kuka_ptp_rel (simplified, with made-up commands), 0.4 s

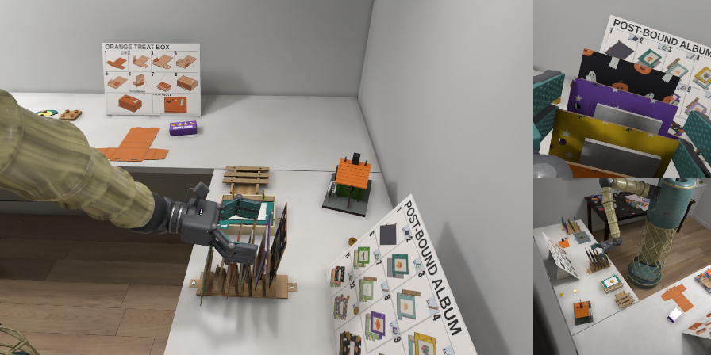R joints 115 41 21 109 16 83 144, 816 -500 1061, 74 -64 -21, -66 -75 0, 109. Torso joints 814. Base. Camera 526 -903 1603, 48 61 -63, 78 -62 -1

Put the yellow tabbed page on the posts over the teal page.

PTP_REL {A1 3.93, A2 1.10, A3 -0.18, A4 1.17, A5 1.25, A6 -1.28, A7 -2.76}
GRIP(99.1)
